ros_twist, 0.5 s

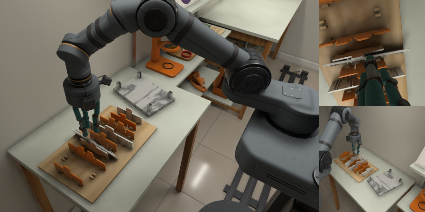R 610 253 903, -1 0 -100, 85 52 -1, 28. Camera 139 644 1535, 36 -66 -66, -85 -53 7

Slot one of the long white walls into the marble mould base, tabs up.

twist: {linear: {x: -0.003, y: 0.005, z: -0.018}, angular: {x: 0.00, y: -0.01, z: -0.05}}
gripper: {position: 0.028}
